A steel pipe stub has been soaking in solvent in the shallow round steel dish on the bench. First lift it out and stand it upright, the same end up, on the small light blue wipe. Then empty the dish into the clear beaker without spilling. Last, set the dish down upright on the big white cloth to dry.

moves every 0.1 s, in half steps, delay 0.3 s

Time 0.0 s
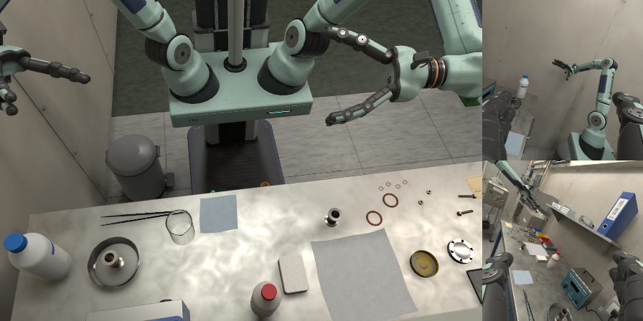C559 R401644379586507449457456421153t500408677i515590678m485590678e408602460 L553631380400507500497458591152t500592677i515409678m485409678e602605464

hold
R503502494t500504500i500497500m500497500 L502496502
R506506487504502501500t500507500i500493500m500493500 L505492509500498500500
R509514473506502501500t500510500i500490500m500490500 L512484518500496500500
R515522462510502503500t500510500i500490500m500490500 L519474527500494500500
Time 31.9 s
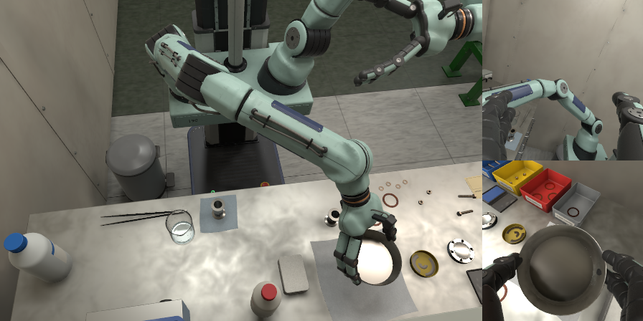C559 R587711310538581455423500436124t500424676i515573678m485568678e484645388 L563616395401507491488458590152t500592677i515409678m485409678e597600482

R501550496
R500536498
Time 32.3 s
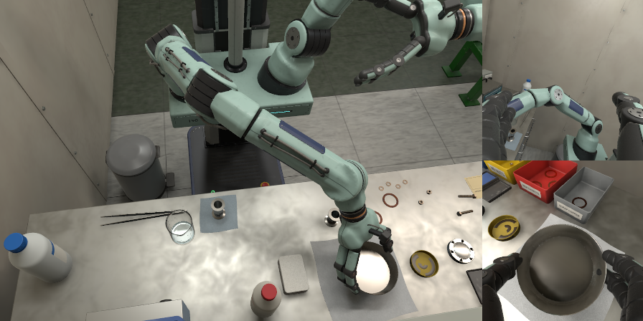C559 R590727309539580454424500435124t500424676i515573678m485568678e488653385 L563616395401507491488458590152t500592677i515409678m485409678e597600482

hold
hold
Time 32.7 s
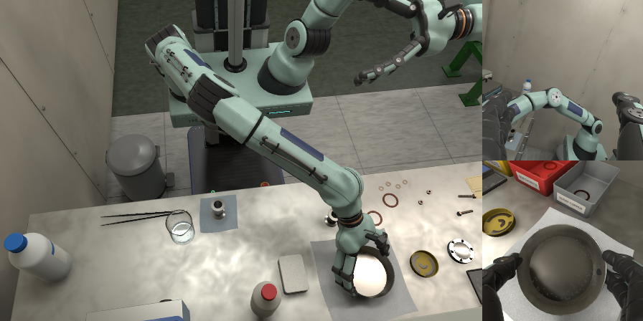C559 R590733308539580454424500435124t500424676i515573678m485568678e489656384 L563616395401507491489458590152t500592677i515409678m485409678e597600482

R500502500e497506494
R500504500
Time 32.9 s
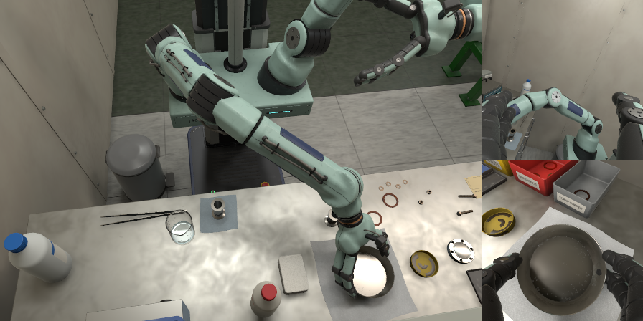C559 R590733308539580454424500435124t500424676i515573678m485568678e489655384 L563616395401507491489458590152t500592677i515409678m485409678e597600482

R498508500
R500510500
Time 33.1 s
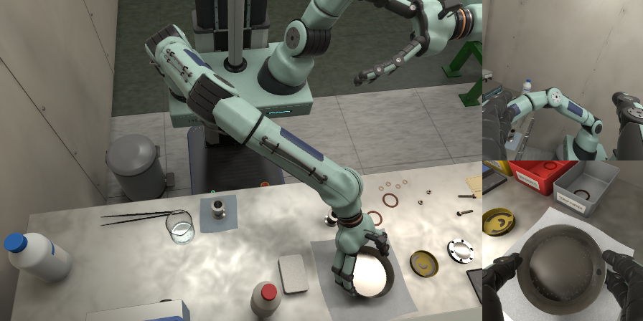C559 R590733308539580454424500435124t500424676i515573678m485568678e489655384 L563616395401507491489458590152t500592677i515409678m485409678e597600482

R500510500
R500506500
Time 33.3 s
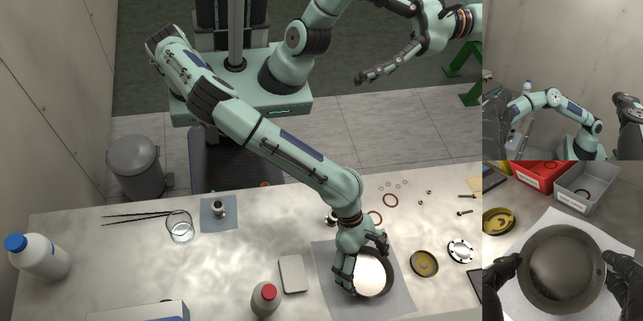C559 R590734308539580454424500435124t500424676i515573678m485568678e488656383 L563616395401507491489458590152t500592677i515409678m485409678e597600482

R498504500
R498504502
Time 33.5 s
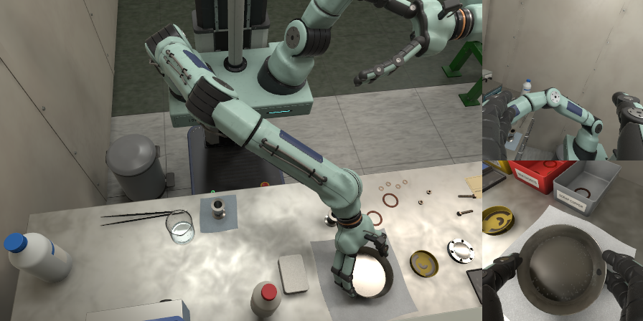C559 R590735308539580454424500435124t500424676i515573678m485568678e488657383 L563616395401507491489458590152t500592677i515409678m485409678e597600482

hold
hold
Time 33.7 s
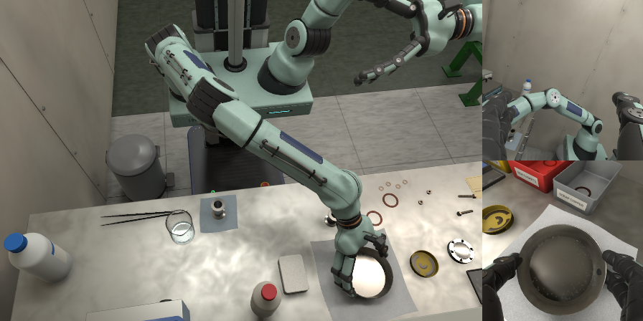C559 R590736308539580454424500435124t500424676i515573678m485568678e488657383 L563616395401507491489458590152t500592677i515409678m485409678e597600482

hold
Rt500510502i500491502m500492501
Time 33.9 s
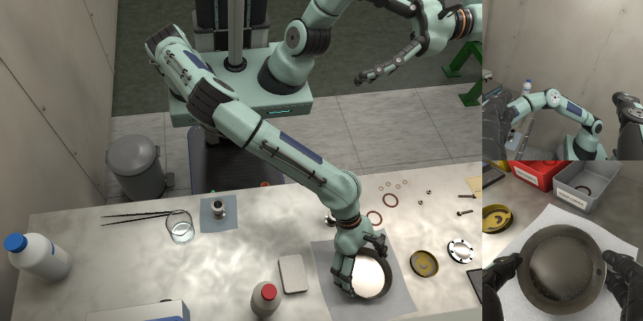C559 R590736308539580454424500435124t500424676i515573678m485568678e488657383 L563616395401507491489458590152t500592677i515409678m485409678e597600482

R500498500t500499500i500500501m500500501
Ri500501500m500501500
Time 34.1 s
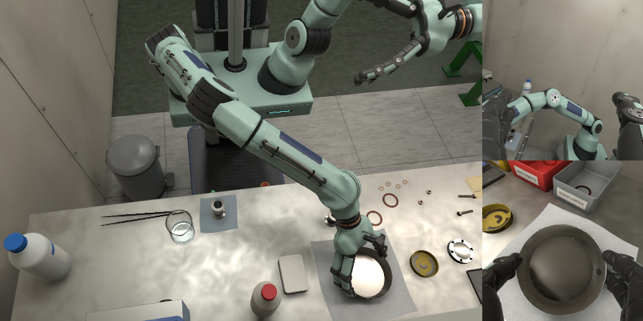C559 R590736308539580454424500435124t500424676i515573678m485568678e488657383 L563616395401507491489458590152t500592677i515409678m485409678e597600482

hold
R500498500t500499500i500501500m500501500
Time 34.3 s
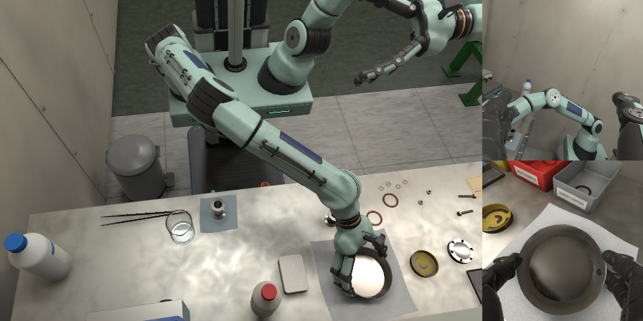C559 R590736308539580454424500435124t500424676i515573679m485568678e488657383 L563616395401507491489458590152t500592677i515409678m485409678e597600482

R500496500
Rt500496500i500505500m500505500
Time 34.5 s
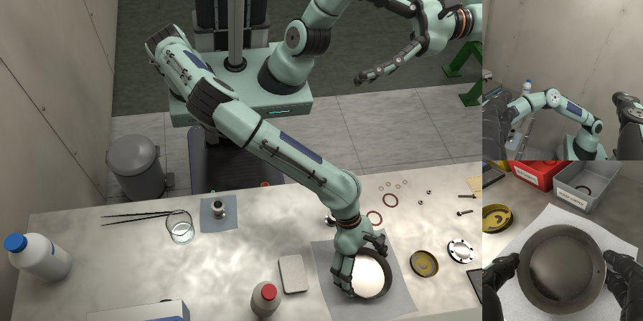C559 R590736308539580454424500435128t500422676i515575679m485570679e488657383 L563616395401507491489458590152t500592677i515409678m485409678e597600482

R500496500t500493500i500508500m500510500
R498492502t500492500i500510499m500513499
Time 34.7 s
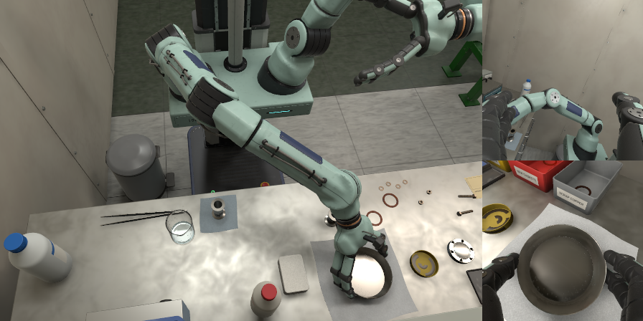C559 R590736308539580454424500435129t500422676i515575678m485570678e488657383 L563616395401507491489458590152t500592677i515409678m485409678e597600482

R495484505t500494500i500508499m500511499
R491468511i500504500
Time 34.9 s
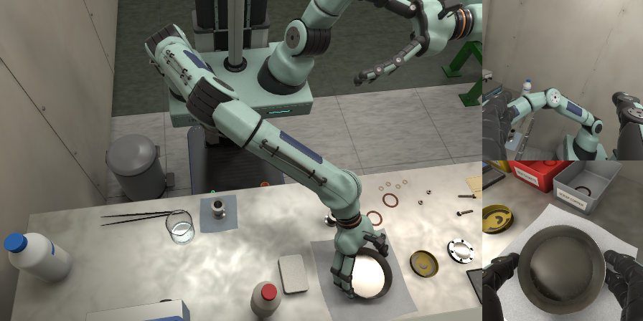C559 R590736308539580454424500435132t500421676i515577679m485572679e488657383 L563616395401507491489458590152t500592677i515409678m485409678e597600482

R486454514i500501500m500503500
R483440522i500499500
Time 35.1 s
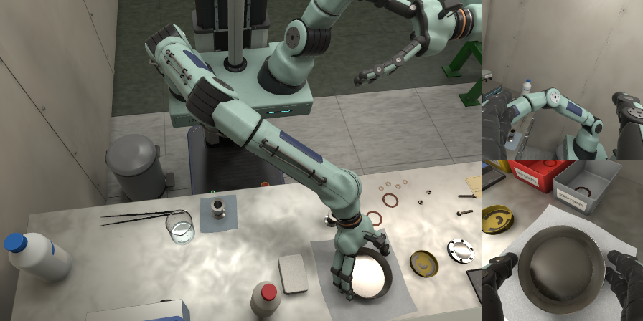C559 R590735308539580454424500435145t500415676i515584678m485580678e488656383 L563616395401507491489458590152t500592677i515409678m485409678e597600482

R479428524
R479422526
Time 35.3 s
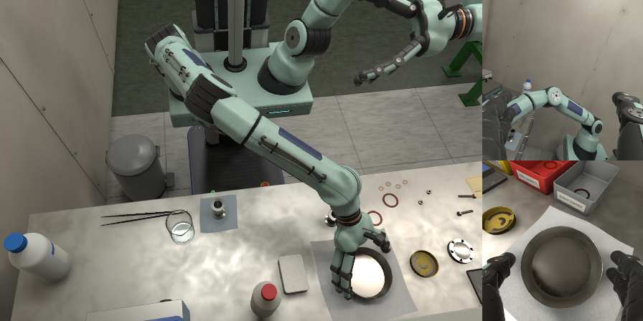C559 R589732309539579454424500435152t500412676i515588678m485586678e487654384 L563616395401507491489458590152t500592677i515409678m485409678e597600482

R479424526502500500500
R483436524e474464515
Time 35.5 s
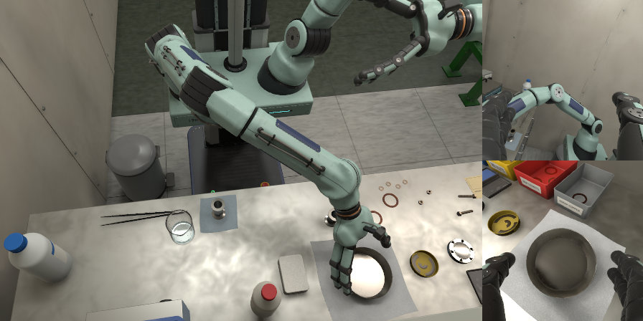C559 R587726311539579454424500435153t500412676i515587678m485587678e484649385 L563616395401507491489458590152t500592677i515409678m485409678e597600482

R486448518e478474511
R489466511e487484508
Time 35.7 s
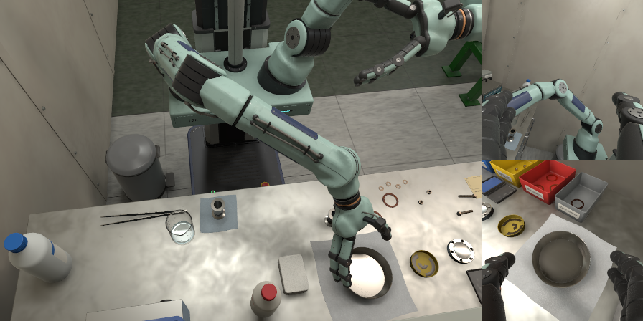C559 R585717314539579453424500435153t500412676i515587678m485587678e481643387 L563616395401507491489458590152t500592677i515409678m485409678e597600482

R493476505e493488505
R498490504e498496502
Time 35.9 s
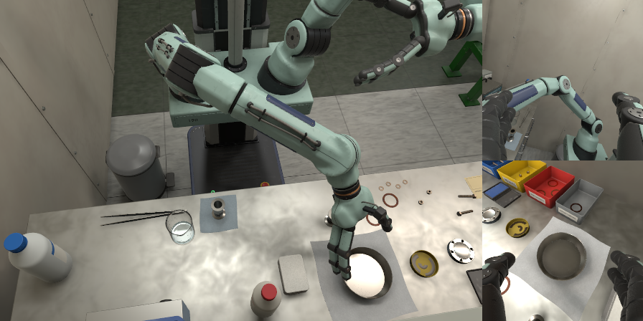C559 R583710317540579454424500435153t500412676i515587678m485587678e478638389 L563616395401507491489458590152t500592677i515409678m485409678e597600482

hold
hold
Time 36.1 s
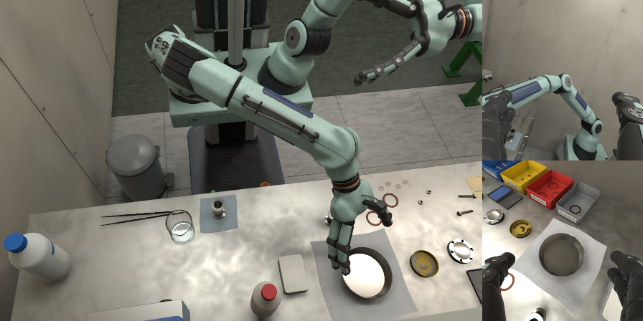C559 R582706318539579454424500435153t500412676i515587678m485587678e476636390 L563616395401507491489458590152t500592677i515409678m485409678e597600482

hold
hold
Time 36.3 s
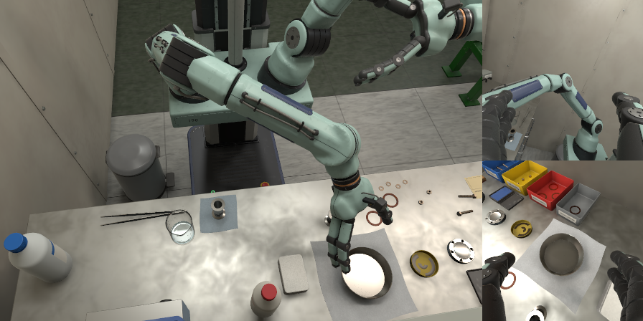C559 R581705319539580454424500435153t500412676i515587678m485587678e476635391 L563616395401507491489458590152t500592677i515409678m485409678e597600482

hold
hold
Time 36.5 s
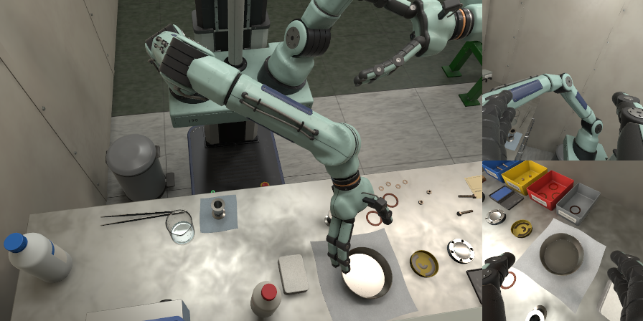C559 R581705318539580454424500435153t500412676i515587678m485587678e476635391 L563616395401507491489458590152t500592677i515409678m485409678e597600482

hold
hold
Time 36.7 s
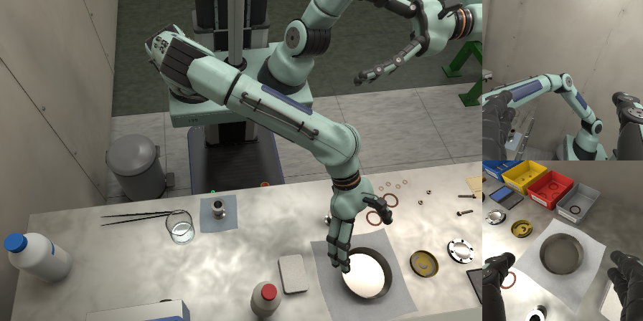C559 R581705319539580454424500435153t500412676i515587678m485587678e476635391 L563616395401507491489458590152t500592677i515409678m485409678e597600482

hold
hold
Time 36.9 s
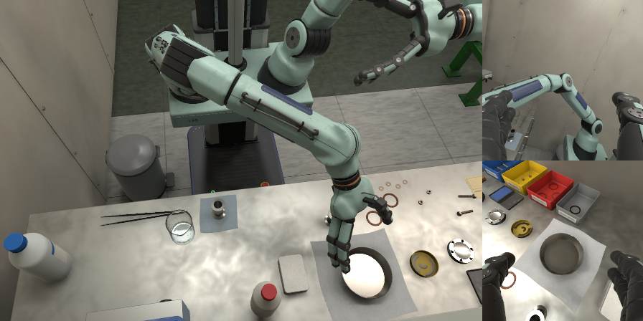C559 R581705319539580454424500435153t500412676i515587678m485587678e476635391 L563616395401507491489458590152t500592677i515409678m485409678e597600482

hold
hold
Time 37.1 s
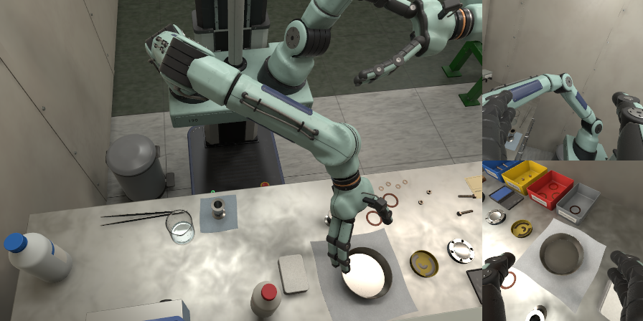C559 R581705319539580454424500435153t500412676i515587678m485587678e476635391 L563616395401507491489458590152t500592677i515409678m485409678e597600482

hold
hold
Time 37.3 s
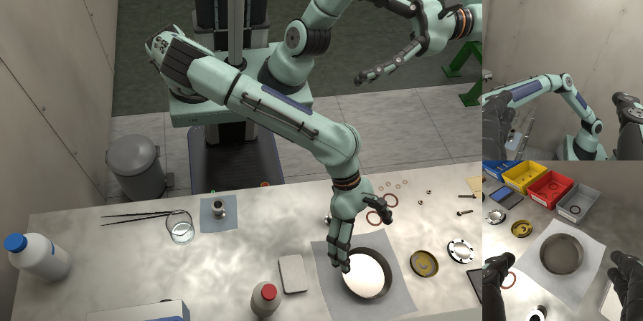C559 R581705319539580454424500435153t500412676i515587678m485587678e476635391 L563616395401507491489458590152t500592677i515409678m485409678e597600482

hold
hold
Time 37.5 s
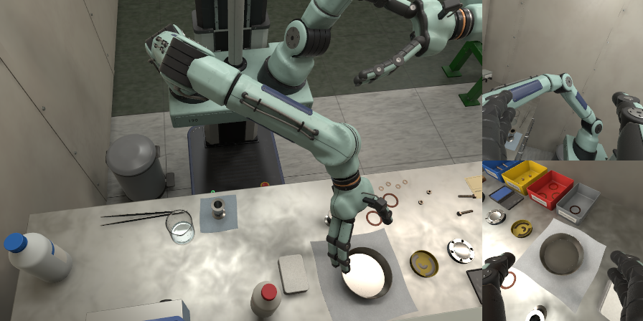C559 R581705319539580454424500435153t500412676i515587678m485587678e476635391 L563616395401507491489458590152t500592677i515409678m485409678e597600482

hold
hold
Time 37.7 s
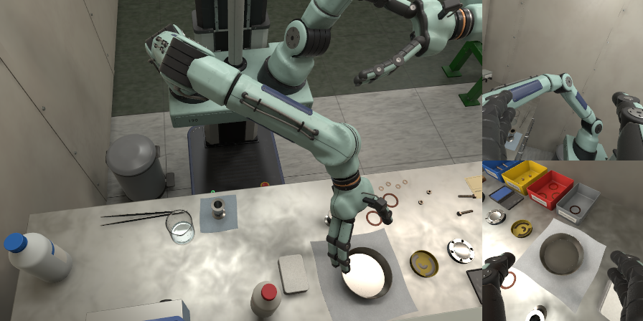C559 R581705319539580454424500435153t500412676i515587678m485587678e476635391 L563616395401507491489458590152t500592677i515409678m485409678e597600482

done
